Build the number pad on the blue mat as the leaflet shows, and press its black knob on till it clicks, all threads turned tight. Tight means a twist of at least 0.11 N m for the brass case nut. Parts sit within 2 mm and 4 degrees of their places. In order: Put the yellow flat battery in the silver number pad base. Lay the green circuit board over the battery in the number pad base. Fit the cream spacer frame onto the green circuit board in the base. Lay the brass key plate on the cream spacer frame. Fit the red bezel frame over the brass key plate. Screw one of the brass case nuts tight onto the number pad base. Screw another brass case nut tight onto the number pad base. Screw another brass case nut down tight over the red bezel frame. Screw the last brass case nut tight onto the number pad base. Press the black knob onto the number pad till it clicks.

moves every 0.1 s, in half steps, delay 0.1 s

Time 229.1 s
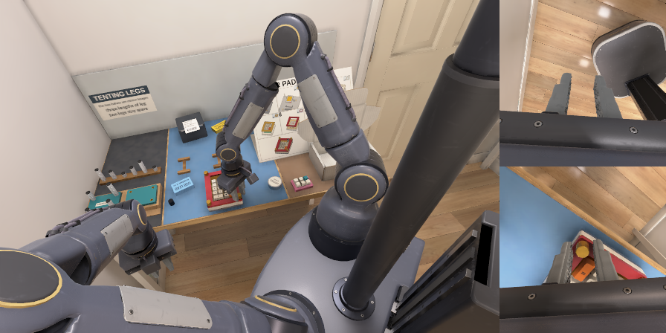C545 R473675386500600501445501417025e516551387 L429658317500600500591500541027e448548260

R503498500500424500500e512512530
R501500499500470500500
hold
hold
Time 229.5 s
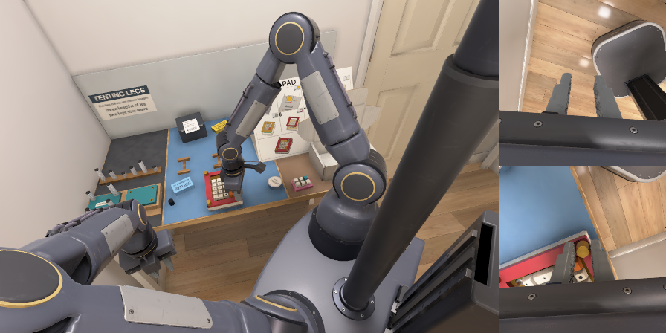C545 R473675386500600500486500401019e519553393 L429658317500600500591500541027e448548260

hold
R501500499500508500500
R501500499500548500500
R501500499500592500500
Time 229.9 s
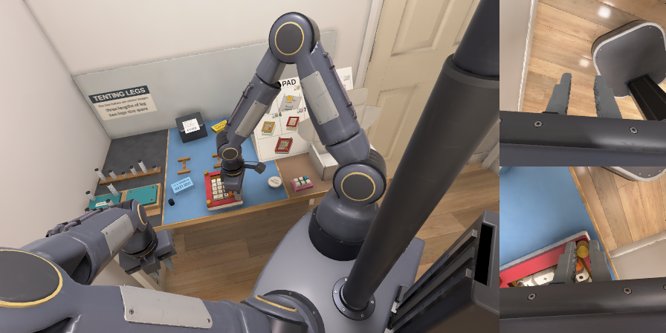C545 R473675386500600500482500402015e519553393 L429658317500600500591500541027e448548260

R501500499500620500500
R501500499500624500500
R501500499500622500500e480490456
R501500499500622500500
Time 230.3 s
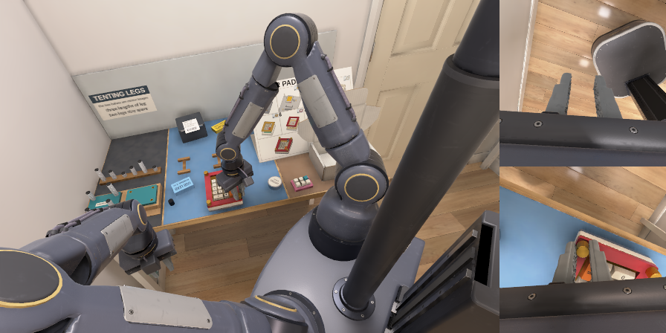C545 R473675386500600500416500446015e516551387 L429658317500600500591500541027e448548260

R503500500500624500500
R503500500500622500500
R503500500500624500500
R503500500500624500500e477496450
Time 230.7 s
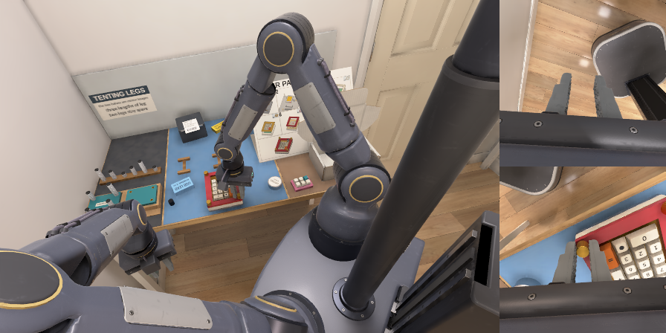C545 R473675386500600499405500530015e513549378 L429658317500600500591500541027e448548260

R503500500501622499500
R503500500501624499500
R503500500500622500500
R504500499500622500500
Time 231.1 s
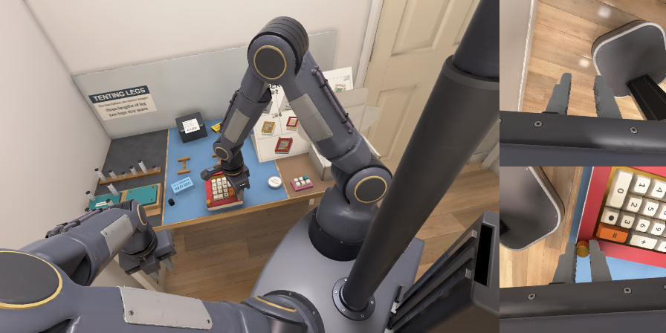C545 R473675386500600500462500592015e508549368 L429659317500600500591500541027e448548260

R504500499500620500500
R504500499500622500500e474510447
R504500499500622500500
R504500499499624499500
